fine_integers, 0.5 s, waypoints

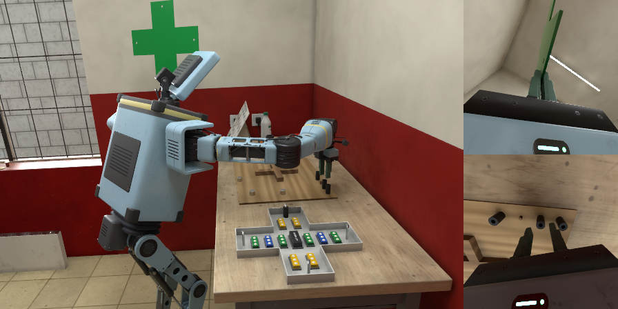R 551 -485 79, 0 0 -100, -35 -94 1, 34. L 345 343 477, 7 3 100, -87 -49 8, 4. Base. Camera -624 -1240 635, 62 72 -32, 75 -66 -5
55077,-48460,7855,30855,-5618,-37,3370,34499,34277,47734,519,782,20863,393,0,0,0

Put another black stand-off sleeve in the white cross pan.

55146,-48470,4830,30857,-5620,-34,3370,34485,34247,47848,545,738,20865,39,9,-6,4
